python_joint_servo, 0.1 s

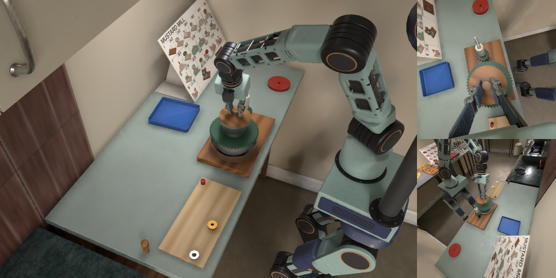R joints -64 28 -62 114 6 50 81, 458 5 203, 7 -34 -94, -98 -18 -1, 22. Torso joints 374. Base. Camera 12 888 1070, 37 -59 -72, -85 -53 0
arm.servo_j([-1.120, 0.494, -1.087, 1.994, 0.112, 0.869, 1.417])
arm.gripper.move(0.022)
torso.move(0.374)
base.move(0.000, 0.000, 0.000)

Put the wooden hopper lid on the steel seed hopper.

arm.servo_j([-1.122, 0.495, -1.086, 1.997, 0.113, 0.865, 1.419])
arm.gripper.move(0.035)
